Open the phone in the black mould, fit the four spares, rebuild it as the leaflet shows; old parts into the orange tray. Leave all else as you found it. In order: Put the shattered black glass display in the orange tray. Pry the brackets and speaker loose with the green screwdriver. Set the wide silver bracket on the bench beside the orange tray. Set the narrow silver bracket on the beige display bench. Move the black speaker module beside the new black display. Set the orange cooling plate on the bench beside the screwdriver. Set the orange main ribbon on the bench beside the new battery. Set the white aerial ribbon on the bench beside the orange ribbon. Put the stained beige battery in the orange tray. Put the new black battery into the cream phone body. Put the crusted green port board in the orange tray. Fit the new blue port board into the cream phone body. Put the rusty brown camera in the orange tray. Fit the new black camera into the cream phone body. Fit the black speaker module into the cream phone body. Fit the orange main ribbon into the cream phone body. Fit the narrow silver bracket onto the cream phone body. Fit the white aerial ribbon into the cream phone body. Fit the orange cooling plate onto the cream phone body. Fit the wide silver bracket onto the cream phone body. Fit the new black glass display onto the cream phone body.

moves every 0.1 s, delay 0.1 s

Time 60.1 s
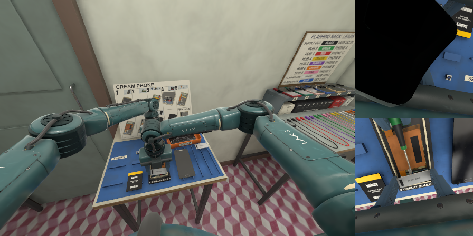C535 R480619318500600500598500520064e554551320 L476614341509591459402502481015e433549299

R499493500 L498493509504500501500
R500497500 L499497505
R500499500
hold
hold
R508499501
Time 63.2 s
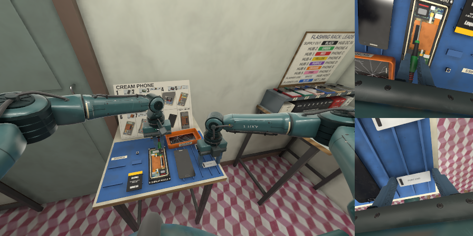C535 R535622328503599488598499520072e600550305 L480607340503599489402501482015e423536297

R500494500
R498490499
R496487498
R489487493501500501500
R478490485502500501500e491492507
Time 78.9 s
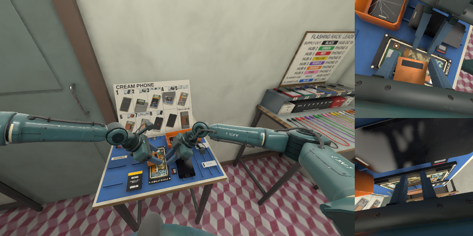C535 R487619331435575487520500402026e591568307 L478612333553582524540501408061e395532283

R484488497500500503500 L468499510500470499500e482504485
R482494497499500503500 L465501510500468500500e480511484
R484499497499500503500 L464499512501467500500e482514485
R490501497 L464499513502466499500e485515487
L464501512501466499500e491515492
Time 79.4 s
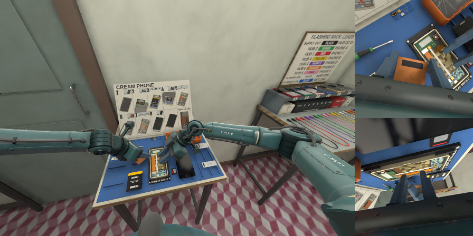C535 R480616330432572486520500402026e587568309 L460612339532581550584501445061e386534275

L464503511501466499500e494515495
L464504511501466500500e499512500
L465505511501468500500e502509503
L469505510501471500500e504509505
L478509507501479500500e505508506
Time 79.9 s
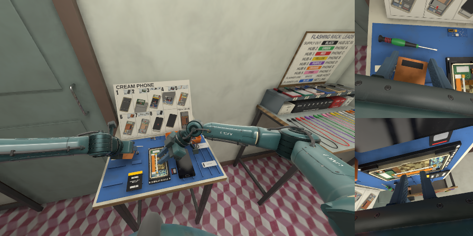C535 R479616329432572486520500402026e586569309 L440613345498579561600500504061e383541273

L488513504501488500500
L495512501
L498509500500499500500
L500507500
L501506500
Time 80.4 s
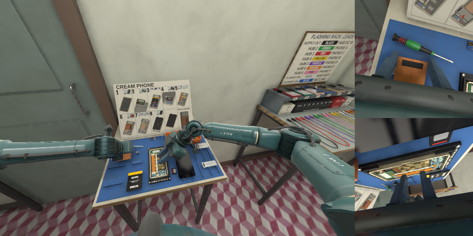C535 R479616329432572486520500402026e586569309 L435619346488579560598500520061e384545275

L500504500
hold
hold
L500502499499500500510
L500502499499500500508
hold
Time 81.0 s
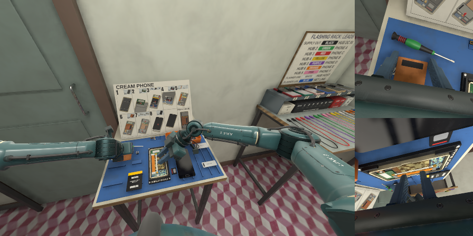C535 R479616329432572486520500402026e586569309 L435620346488579560598500520061e385546275

hold
L501500500
L501496500
L501491500
L502486500500502500500
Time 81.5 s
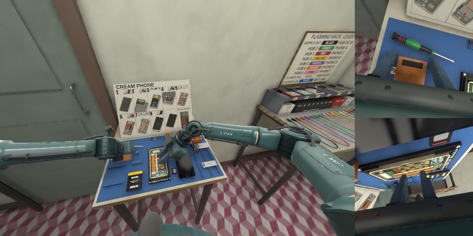C535 R479616329432572486520500402026e586569309 L435619346488579560598500520069e385546275

L506486498500507500500
L514491493499517500500
L522494490499526500500e494489492
L527496488498531500500
L529496488498533500500
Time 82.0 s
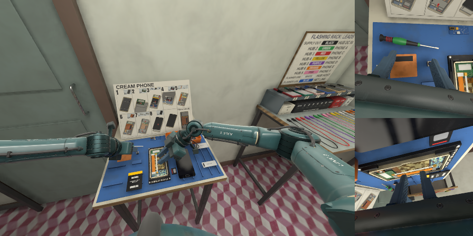C535 R479616329432572486520500402026e586569309 L443613343505580560600500491069e382541272

L529498487498534500500
L529499487498534501500e504483503
L529499488498534501500e509485508
L530501487498534501500e509494509
L530503486499534501500e510501511
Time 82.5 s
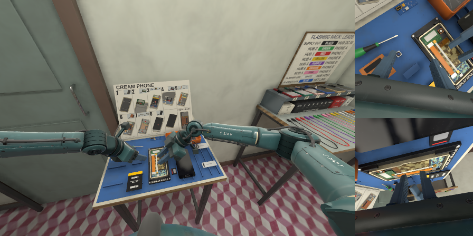C535 R479616329432572486520500402026e586569309 L459613336538582542574500433069e383534272

L529503487499534502500e509509512
L527504488499531502500e510515513
L523505489499527501500e509515511
L518503491500521501500e508513509
L512501494500514500500e507508507
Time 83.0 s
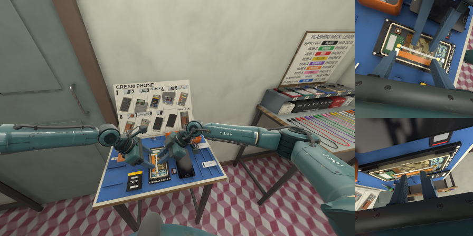C535 R479616329432572486520500402026e586569309 L473615329552584515528500404069e388539279

hold
hold
L499500500500500500500
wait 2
R496504500500500501500 L500501500500500501539
R492508499 L500502500
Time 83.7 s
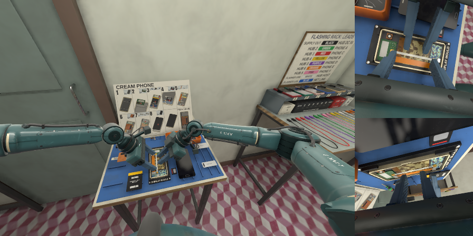C535 R479616329432572486520500402026e586569309 L475615328553584510519500402069e390541280

R492508499 L500504500
R495506500 L500506500
R498506500 L500506500
R500506500 L500504501
R501508500 L500504501
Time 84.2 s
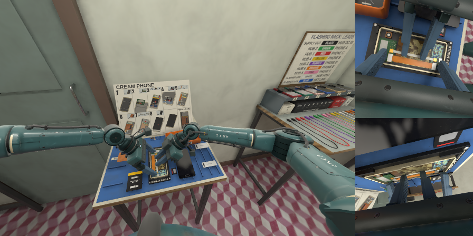C535 R476619329431571486520501402026e583571310 L475617328552585510519500402108e391542281

R501510500 L500504500
R501511500 L500504500
hold
hold
L500503500499500501500
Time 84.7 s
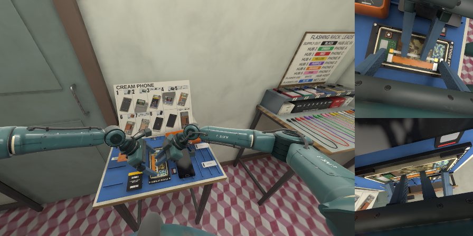C535 R476619330430570487520501402026e584572310 L475618329552585511519501402108e391542281

hold
hold
R502513499 L500503500499500500488
R502515499
hold
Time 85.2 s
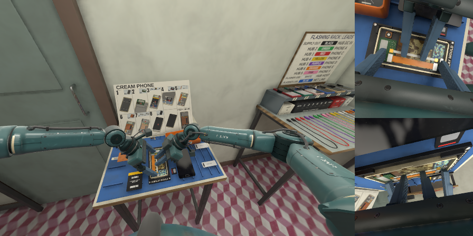C535 R476619330429569487520501402026e584572310 L475618329552585512519502402107e391542282

hold
L499501500
L499499500
L500497500
L500495500
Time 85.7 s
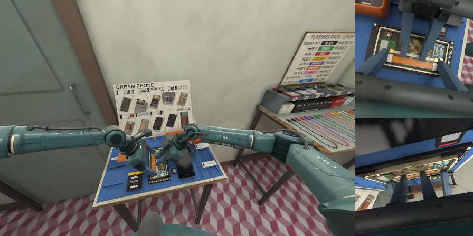C535 R475619330429569487520501402026e583572309 L475618329551585512519502402102e391542281

L499494500
L498495501
L497495501
L496494500
R503510499 L495494500
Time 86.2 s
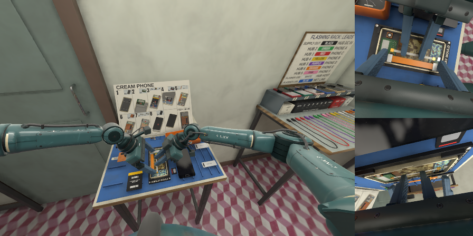C535 R476619330429569487520501402026e584572310 L474614328551585511519501402102e390541281

R503506499 L495495500
R502505499
L499499500
hold
hold
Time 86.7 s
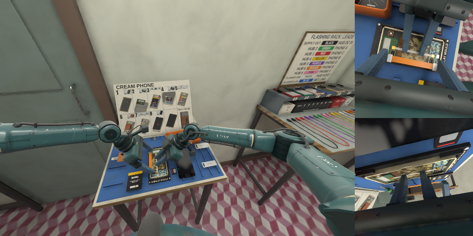C535 R476619329430570486520501402026e584571309 L472612328551585511519501402102e388540279

R504500500 L493501498
R509495501 L485501495
R517491504500500497500e512488499 L476501490e483500482
R525490505501500495500e516484498 L469500487e479500476
R533492507501500493500 L463501485500501500500e477502471
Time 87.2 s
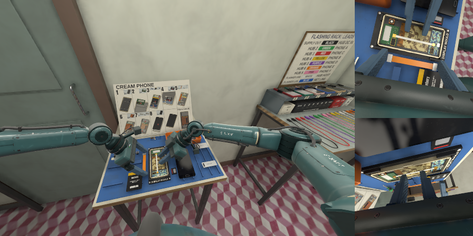C535 R482616330433573486520500402026e587569309 L465612325551585511519501402102e384540274

R536495508501500493500 L460503483e475504465
R535497508502500493500 L461505483e478504465
R530497506501500494500 L465506485e484504471
R523497505501500495500 L475506490
R516499503501500496500 L485508494
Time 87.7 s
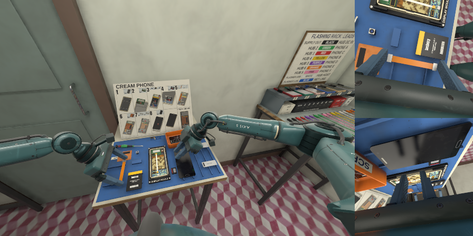C535 R499613334442580489519500402026e597562305 L445614316552585511518501402102e372541257

R509501502 L493509497500500500500
R503500501 L498507499
L500506500
L501506501
hold
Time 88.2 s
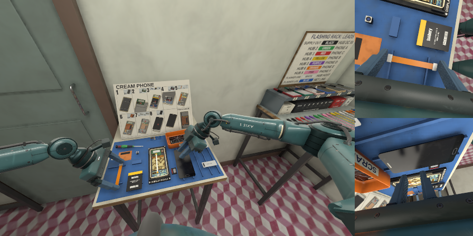C535 R503613335444582489520500402026e599560304 L442618315552585511518501402102e371543254

hold
L500501500500500500510
hold
hold
hold
